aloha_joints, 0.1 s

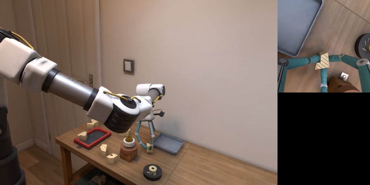R joints 51 41 -53 73 -131 99 15, 561 -339 838, -9 -24 -97, -99 -10 11, 17, tips 0 -15 199, 13 8 199, -13 8 199. Torso joints 449. Base. Camera -67 -821 1394, 70 64 -31, 68 -73 4
[0.886, 0.722, -0.931, 1.278, -2.283, 1.723, 0.269, 0.10, 0.000, -0.015, 0.199, 0.013, 0.008, 0.199, -0.013, 0.008, 0.199, 0.449, 0.000, 0.000, 0.000]

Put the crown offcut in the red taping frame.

[0.918, 0.744, -0.934, 1.356, -2.233, 1.772, 0.172, 0.01, 0.000, -0.008, 0.197, 0.005, 0.003, 0.196, -0.005, 0.003, 0.196, 0.449, 0.000, 0.000, 0.000]
